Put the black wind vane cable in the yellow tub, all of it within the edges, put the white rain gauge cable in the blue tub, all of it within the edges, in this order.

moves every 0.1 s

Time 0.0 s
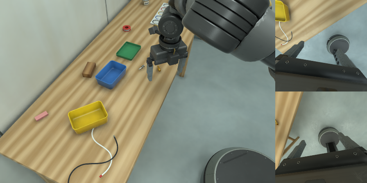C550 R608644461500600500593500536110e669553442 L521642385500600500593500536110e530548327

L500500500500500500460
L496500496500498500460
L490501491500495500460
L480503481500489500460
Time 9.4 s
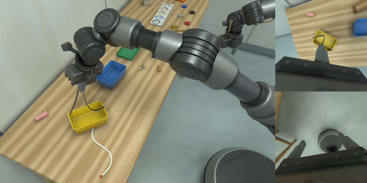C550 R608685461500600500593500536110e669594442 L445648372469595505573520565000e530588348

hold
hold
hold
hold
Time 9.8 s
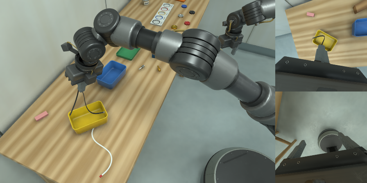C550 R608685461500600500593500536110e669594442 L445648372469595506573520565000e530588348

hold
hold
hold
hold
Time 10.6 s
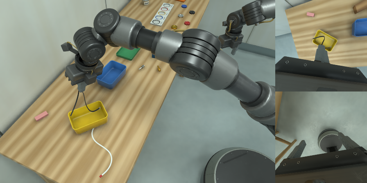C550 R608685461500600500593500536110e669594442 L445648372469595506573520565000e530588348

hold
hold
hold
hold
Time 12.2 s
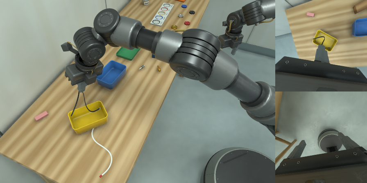C550 R608685461500600500593500536110e669594442 L445648372469595506573520565000e530588348

hold
hold
hold
hold
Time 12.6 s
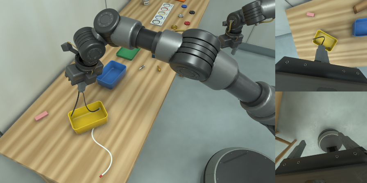C550 R608685461500600500593500536110e669594442 L445648372469595506573520565000e530588348

hold
hold
hold
hold
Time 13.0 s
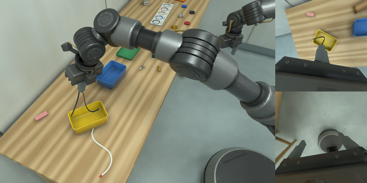C550 R608685461500600500593500536110e669594442 L445648372469595506573520565000e530588348

hold
hold
hold
hold
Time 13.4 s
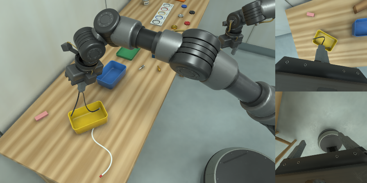C550 R608685461500600500593500536110e669594442 L445648372469595506573520565000e530588348

hold
hold
hold
hold
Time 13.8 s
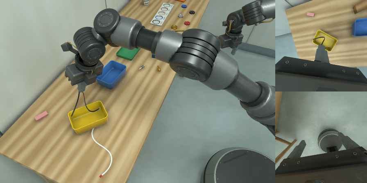C550 R608685461500600500593500536110e669594442 L445648372469595506573520565000e530588348

hold
hold
hold
hold
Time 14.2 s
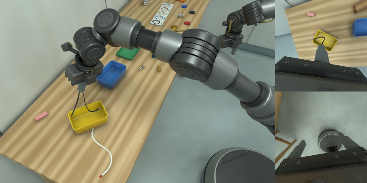C550 R608685461500600500593500536110e669594442 L445648372469595506573520565000e530588348

hold
hold
hold
hold
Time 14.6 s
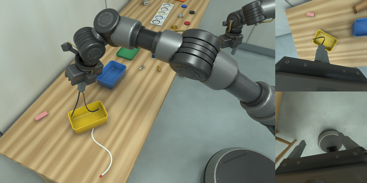C550 R608685461500600500593500536110e669594442 L445648372469595506573520565000e530588348

hold
hold
hold
hold
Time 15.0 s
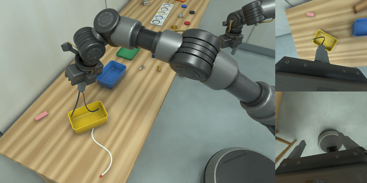C550 R608685461500600500593500536110e669594442 L445648372469595506573520565000e530588348

hold
hold
hold
hold
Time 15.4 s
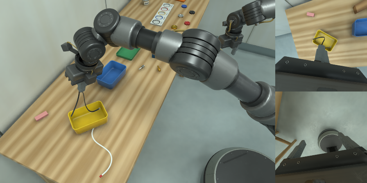C550 R608685461500600500593500536110e669594442 L445648372469595506573520565000e530588348

hold
hold
hold
hold
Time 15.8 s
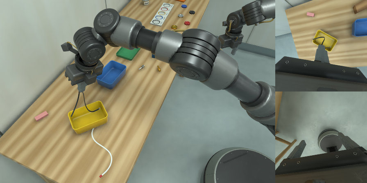C550 R608685461500600500593500536110e669594442 L445648372469595506573520565000e530588348

hold
hold
hold
hold
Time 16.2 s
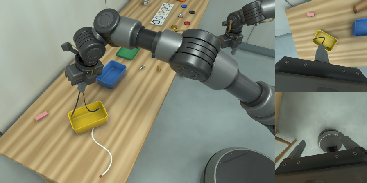C550 R608685461500600500593500536110e669594442 L445648372469595506573520565000e530588348

hold
hold
hold
hold
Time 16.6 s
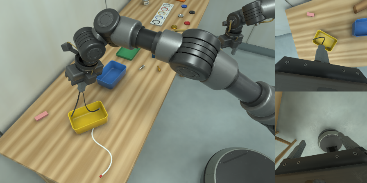C550 R608685461500600500593500536110e669594442 L445648372469595506573520565000e530588348

hold
hold
hold
hold
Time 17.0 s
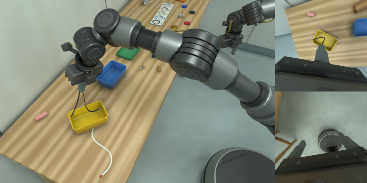C550 R608685461500600500593500536110e669594442 L445648372469595506573520565000e530588348

hold
hold
hold
hold
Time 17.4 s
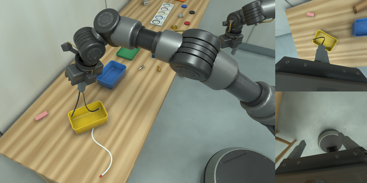C550 R608685461500600500593500536110e669594442 L445648372469595506573520565000e530588348

hold
hold
hold
hold
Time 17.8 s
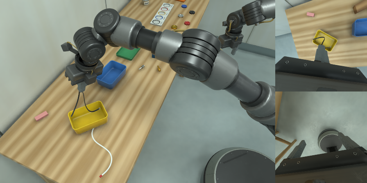C550 R608685461500600500593500536110e669594442 L445648372469595506573520565000e530588348

hold
hold
hold
hold
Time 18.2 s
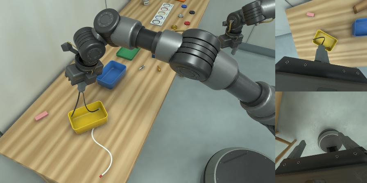C550 R608685461500600500593500536110e669594442 L445648372469595506573520565000e530588348

hold
hold
hold
hold
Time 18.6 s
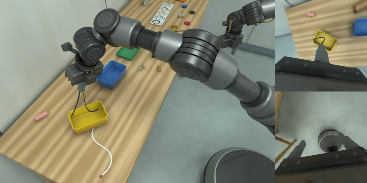C550 R608685461500600500593500536110e669594442 L445648372469595506573520565000e530588348

hold
hold
hold
hold
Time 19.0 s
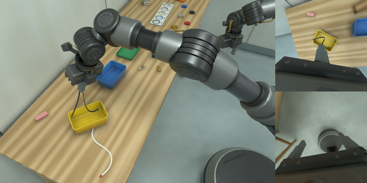C550 R608685461500600500593500536110e669594442 L445648372469595506573520565000e530588348

hold
hold
hold
hold
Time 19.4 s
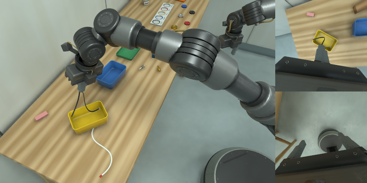C550 R608685461500600500593500536110e669594442 L445648372469595506573520565000e530588348

hold
hold
hold
hold
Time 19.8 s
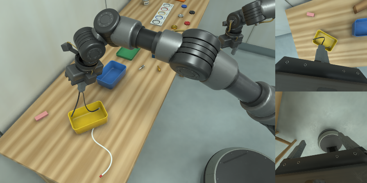C550 R608685461500600500593500536110e669594442 L445648372469595506573520565000e530588348

hold
hold
hold
hold
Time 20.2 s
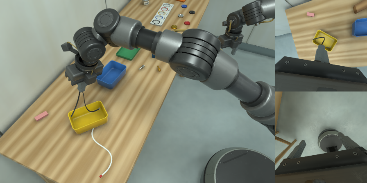C550 R608685461500600500593500536110e669594442 L445648372469595506573520565000e530588348

hold
hold
hold
hold
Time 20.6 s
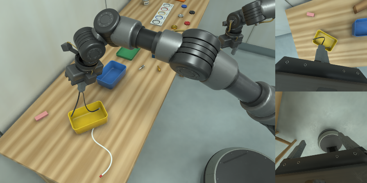C550 R608685461500600500593500536110e669594442 L445648372469595506573520565000e530588348

hold
hold
hold
hold
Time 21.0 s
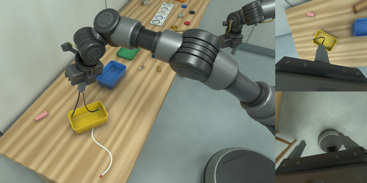C550 R608685461500600500593500536110e669594442 L445648372469595506573520565000e530588348

hold
hold
hold
hold
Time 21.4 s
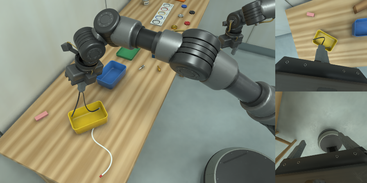C550 R608685461500600500593500536110e669594442 L445648372469595506573520565000e530588348

hold
hold
hold
hold
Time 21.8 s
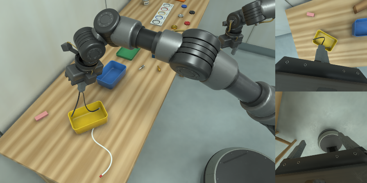C550 R608685461500600500593500536110e669594442 L445648372469595506573520565000e530588348

hold
hold
hold
hold
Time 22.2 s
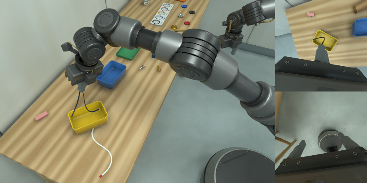C550 R608685461500600500593500536110e669594442 L445648372469595506573520565000e530588348

hold
hold
hold
hold
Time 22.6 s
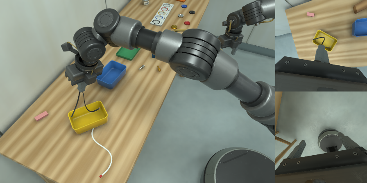C550 R608685461500600500593500536110e669594442 L445648372469595506573520565000e530588348

hold
hold
hold
hold
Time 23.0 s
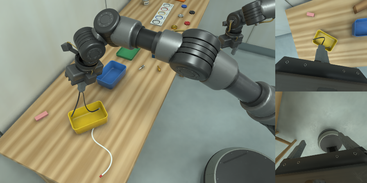C550 R608685461500600500593500536110e669594442 L445648372469595506573520565000e530588348

hold
hold
hold
hold
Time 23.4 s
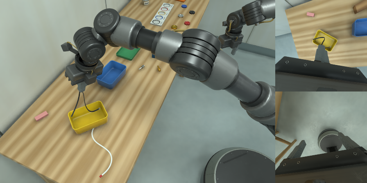C550 R608685461500600500593500536110e669594442 L445648372469595506573520565000e530588348

hold
hold
hold
hold
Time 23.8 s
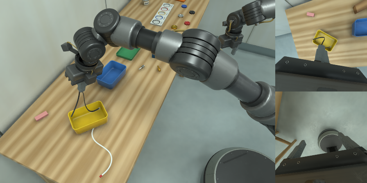C550 R608685461500600500593500536110e669594442 L445648372469595506573520565000e530588348

hold
hold
hold
hold
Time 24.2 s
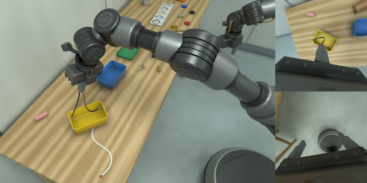C550 R608685461500600500593500536110e669594442 L445648372469595506573520565000e530588348

hold
hold
hold
hold
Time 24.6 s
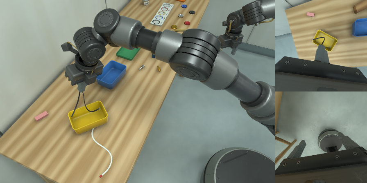C550 R608685461500600500593500536110e669594442 L445648372469595506573520565000e530588348

hold
hold
hold
hold
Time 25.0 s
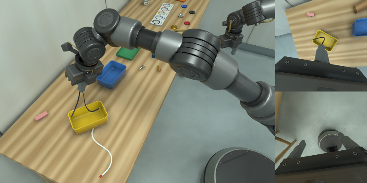C550 R608685461500600500593500536110e669594442 L445648372469595506573520565000e530588348

hold
hold
hold
hold
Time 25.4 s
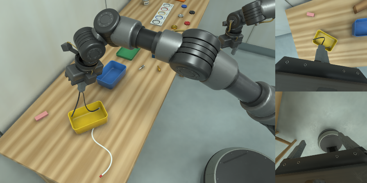C550 R608685461500600500593500536110e669594442 L445648372469595506573520565000e530588348

hold
hold
hold
hold
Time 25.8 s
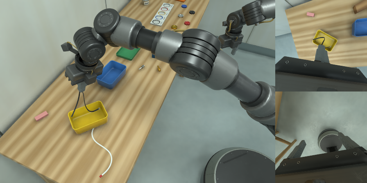C550 R608685461500600500593500536110e669594442 L445648372469595506573520565000e530588348

hold
hold
hold
hold
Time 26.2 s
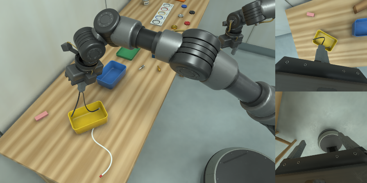C550 R608685461500600500593500536110e669594442 L445648372469595506573520565000e530588348

hold
hold
hold
hold
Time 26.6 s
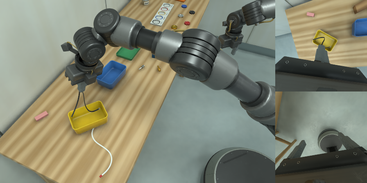C550 R608685461500600500593500536110e669594442 L445648372469595506573520565000e530588348

hold
hold
hold
hold
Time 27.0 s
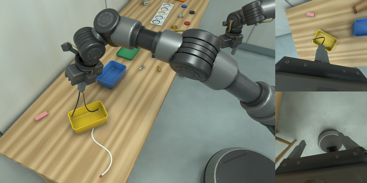C550 R608685461500600500593500536110e669594442 L445648372469595506573520565000e530588348

hold
hold
hold
hold
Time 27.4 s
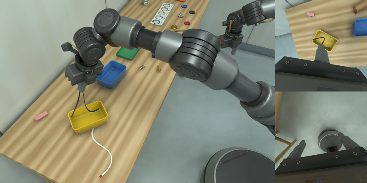C550 R608685461500600500593500536110e669594442 L445648372469595506573520565000e530588348

hold
hold
hold
hold
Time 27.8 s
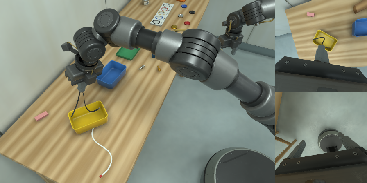C550 R608685461500600500593500536110e669594442 L445648372469595506573520565000e530588348

hold
hold
hold
hold
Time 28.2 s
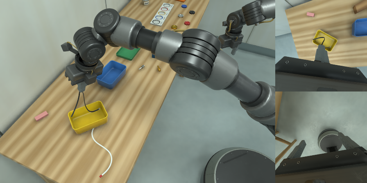C550 R608685461500600500593500536110e669594442 L445648372469595506573520565000e530588348

hold
hold
hold
hold
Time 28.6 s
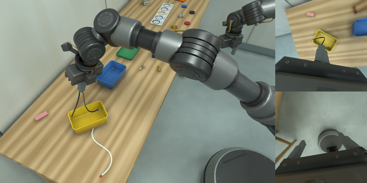C550 R608685461500600500593500536110e669594442 L445648372469595506573520565000e530588348

L499502504502495499500
L497505507503491499500
L496510509504489499500
L496514509503489500500
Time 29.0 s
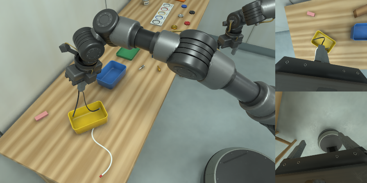C550 R608685461500600500593500536110e669594442 L444650374470595506566517573000e529590350

L498519506502492500500
L500524503
L501527501e495505489
L501528501500501500500e495506489
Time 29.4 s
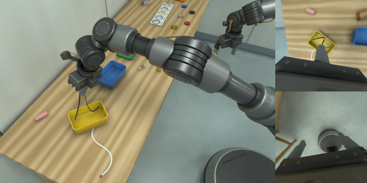C550 R608685461500600500593500536110e669594442 L444659376470595505561515578000e527593349

L501528500499506500500e494508491
L501526499498512499500e494509494
L500523498496518498500
L500519498494521498500
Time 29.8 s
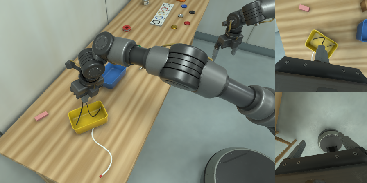C550 R608685461500600500593500536110e669594442 L444670376472596507572517567000e524597346

L500518498493523499500
L500517499494524499500
L501518498494524498500
L500518498494524498500
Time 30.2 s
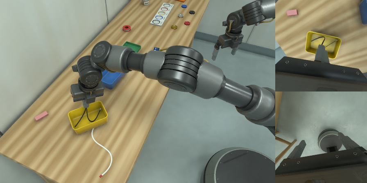C550 R608685461500600500593500536110e669594442 L444677375476597506590520538000e523600348

L500520498494523499500
L499522498494523499500
L499524497494522499500
L499526497495521499500
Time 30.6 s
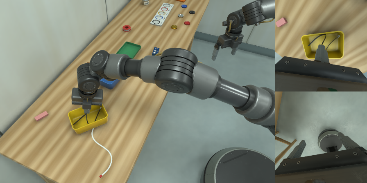C550 R608685461500600500593500536110e669594442 L443686374480598505598520505000e521604351

L499527497496518499500
L499527497496516499500
L499522497496513499500
L500516498497509499500
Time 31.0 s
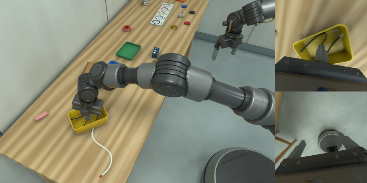C550 R608685461500600500593500536110e669594442 L443697373483598503597518481000e519610353

L500508499499505500500
R501500500
hold
hold
